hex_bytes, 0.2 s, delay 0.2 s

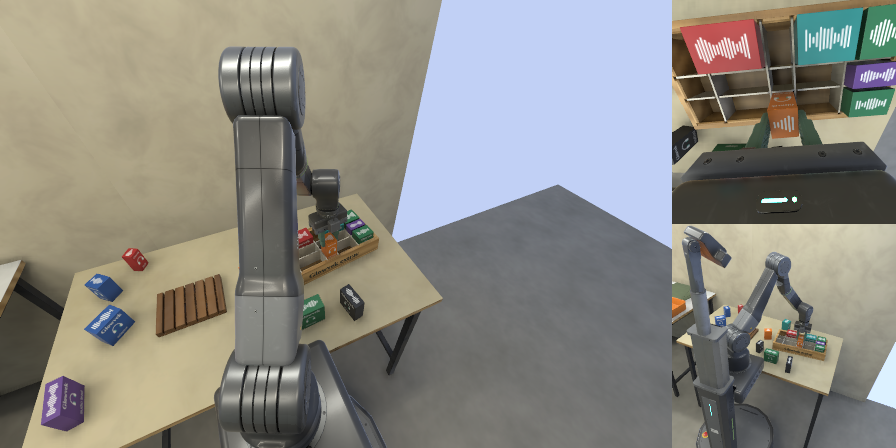R -24 648 593, 0 100 0, 86 0 51, 37. Base. Camera 769, 0 70 72, 100 0 0

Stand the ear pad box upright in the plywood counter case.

80B7FB8BF800800800AE1800800800
